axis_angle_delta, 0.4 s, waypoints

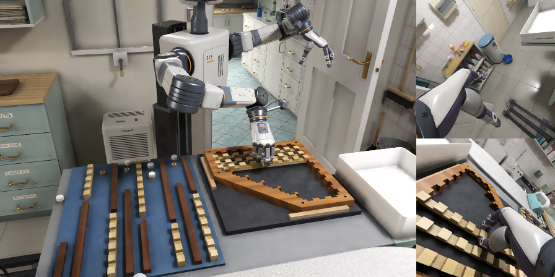R 490 -210 55, 1 -4 -100, 74 -68 3, 13, tips 15 32 124, 23 60 125, 6 60 125, -10 43 56, -22 42 51. L 451 300 279, 0 0 -100, -96 -30 0, 96, tips 15 12 123, 21 -106 124, 4 -106 125, -13 -107 122, -28 -104 102. Base. Camera 921 -1163 700, -51 72 -48, 81 58 1

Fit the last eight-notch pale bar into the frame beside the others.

right position: 0.0 0.0 -0.7; rotation: -0.12 -0.93 -0.34 0.2; gripper: 0.0; thumb: 0.2 1.6 -0.5; index: -0.1 -0.8 -0.3; middle: 0.0 -0.9 -0.4; ring: 0.0 0.0 0.0; little: 0.0 0.0 0.0
left position: 0.0 0.0 0.0
base: 0.0 0.0 0.0
